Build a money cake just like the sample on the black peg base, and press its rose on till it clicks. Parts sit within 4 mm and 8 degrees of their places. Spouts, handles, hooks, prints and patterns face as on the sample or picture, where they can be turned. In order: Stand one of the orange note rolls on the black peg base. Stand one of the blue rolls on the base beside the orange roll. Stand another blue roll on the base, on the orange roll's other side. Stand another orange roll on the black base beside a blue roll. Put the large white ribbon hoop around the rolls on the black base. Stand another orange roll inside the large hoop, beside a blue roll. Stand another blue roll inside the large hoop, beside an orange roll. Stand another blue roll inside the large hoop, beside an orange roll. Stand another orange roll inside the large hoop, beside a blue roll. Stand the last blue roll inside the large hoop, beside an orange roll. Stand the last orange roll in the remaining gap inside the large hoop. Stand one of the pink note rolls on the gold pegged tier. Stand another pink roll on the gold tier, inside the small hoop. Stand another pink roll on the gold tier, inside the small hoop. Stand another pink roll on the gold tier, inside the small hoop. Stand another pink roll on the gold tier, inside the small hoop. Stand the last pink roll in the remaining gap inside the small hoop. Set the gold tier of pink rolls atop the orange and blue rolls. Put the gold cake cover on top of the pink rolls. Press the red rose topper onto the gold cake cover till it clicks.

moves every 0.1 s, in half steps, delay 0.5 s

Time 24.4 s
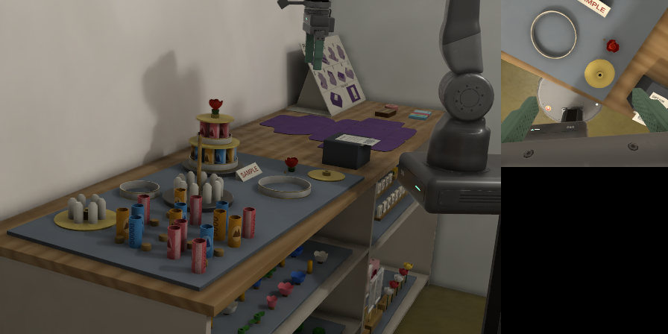C516 R542568727500600500489500599110e621469702

hold
B501502500
B504507500
R501500498 B508515500
B512522500
B516529500
B519536500
B522542500
B525547500
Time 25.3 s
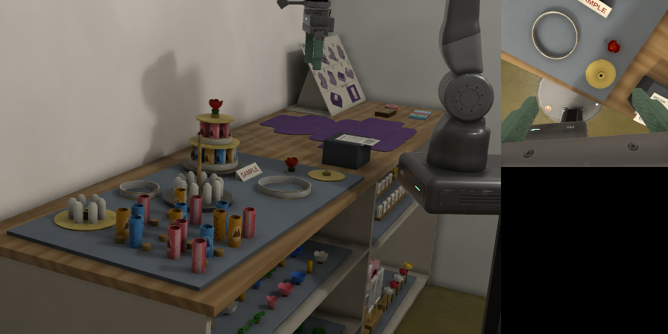C516 R541568724500600500489500599110e620469699

B528551499
B530555499
B532558500
B533561500
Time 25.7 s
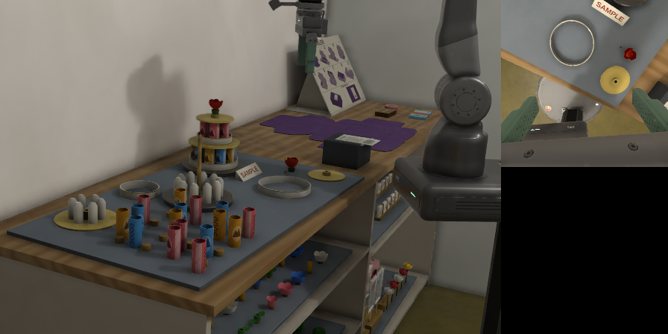C516 R535568708500600500489500599110e614469683

B533562500
B533563500
B534562500
B533561499
